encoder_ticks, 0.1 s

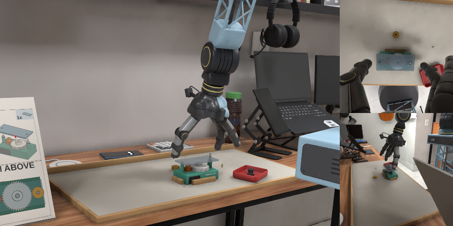R joints -18 28 -19 131 29 7 74, 612 -16 114, 27 -9 -96, -19 -98 4, 132, tips 0 -79 176, 30 124 158, 0 77 178, -30 124 157. Torso joints 477. Base. Camera -203 962 422, 68 -71 -16, -72 -70 5
1844,2372,1829,3541,2383,2124,2889,132,0,-79,176,30,124,158,0,77,178,-30,124,157,477,0,0,2048

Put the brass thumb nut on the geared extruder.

1852,2368,1835,3541,2378,2125,2880,129,0,-77,176,30,124,157,0,74,178,-30,124,157,477,0,0,2048
